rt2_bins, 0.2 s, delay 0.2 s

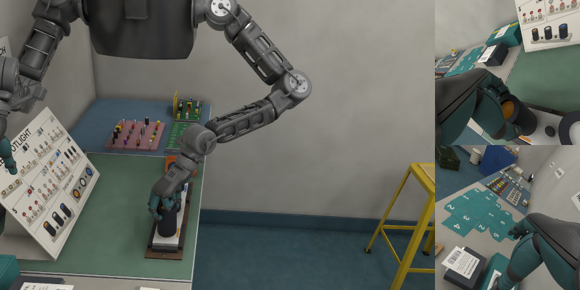R 679 -162 1163, 0 0 -100, 100 0 0, 96, tips 15 -12 123, 21 106 124, 4 106 125, -13 107 122. L 436 130 933, 0 0 -100, -71 70 0, 49, tips 16 -12 124, 24 -76 126, 6 -76 125, -10 -43 56. Base. Camera 1300 267 1626, -88 0 -48, -3 100 5

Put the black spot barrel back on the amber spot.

0 128 128 128 128 128 128 0 128 128 128 128 128 128 128 128 128 128 128 128 128 128 128 128 126 68 165 128 128 128 128 128 128 128 128 128 128 128 128 128 128 128
